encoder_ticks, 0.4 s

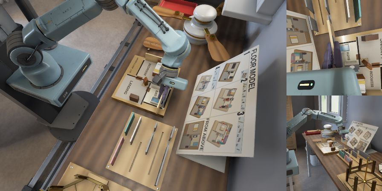R joints -47 65 -67 80 1 74 -120, 647 33 137, 1 -61 -80, -100 0 -1, 4. Torso joints 448. Base. Camera 694 -287 688, -18 47 -87, 93 36 0
1518,2785,1283,2956,2061,2891,687,4,448,0,0,2048

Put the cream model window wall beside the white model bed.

1480,2828,1291,2812,2008,3059,725,0,448,0,0,2048
